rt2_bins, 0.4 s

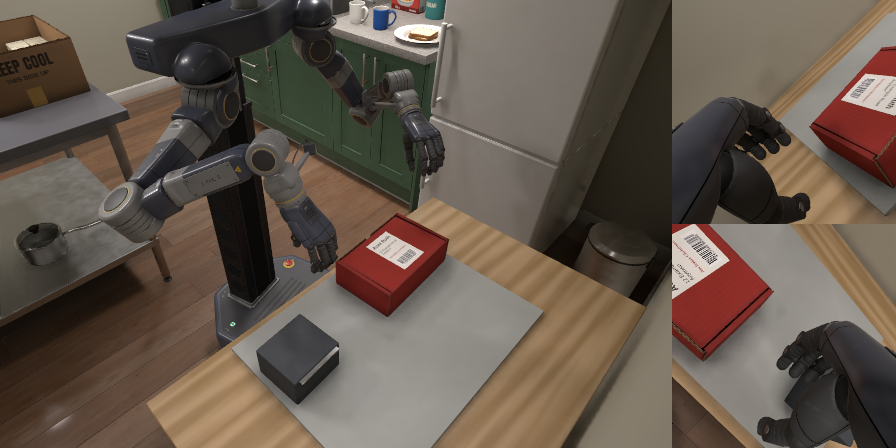R 405 -322 982, -24 4 -97, 97 0 -24, 50, tips 15 14 125, 21 79 125, 3 79 125, -12 80 122, -28 82 109. L 479 71 982, 26 -25 -93, -75 56 -36, 50, tips 15 -14 124, 21 -79 125, 4 -80 126, -13 -80 122, -28 -82 109. Base. Camera 793 -863 1618, -39 65 -65, 86 51 -1

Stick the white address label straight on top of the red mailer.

1 128 128 128 128 128 128 122 128 128 128 128 128 128 128 128 128 128 128 128 128 128 128 128 128 128 128 128 128 120 128 128 128 128 128 128 128 128 128 128 128 128 128 128 128 128 128 128
